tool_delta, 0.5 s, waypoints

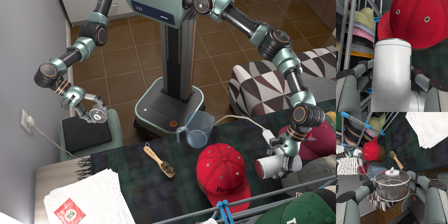R -290 866 597, 73 62 -29, -67 74 -10, 60, tips 0 -38 145, 12 39 146, -12 39 147. L 360 933 394, -31 87 -38, -21 33 92, 60, tips 0 39 145, 12 -39 146, -12 -36 146. Camera 1828, -2 82 57, 100 2 0

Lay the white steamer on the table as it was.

R500500499500500500485t500542483i500464490m500463490 L464562578493502494485t500456483i500536490m500534489
